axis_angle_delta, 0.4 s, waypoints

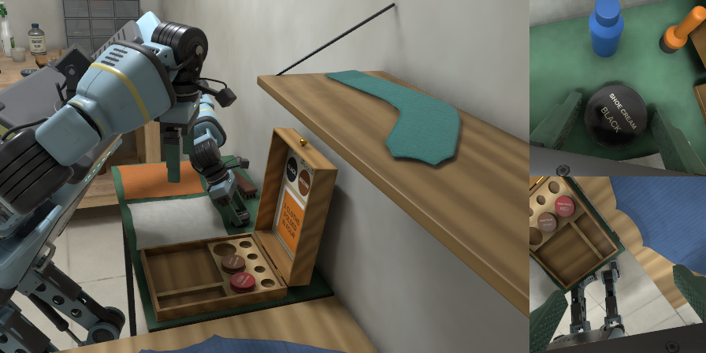R 432 -249 399, 0 0 -100, 0 -100 0, 110. L 501 203 30, 51 -3 -86, -7 -100 0, 73. Base. Camera 621 -1094 799, -4 90 -44, 100 7 6

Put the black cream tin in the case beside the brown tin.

right position: 0.0 0.0 0.0
left position: 0.0 0.0 0.0; rotation: -0.25 -0.30 0.92 0.1; gripper: 6.3
base: 0.0 0.0 0.0
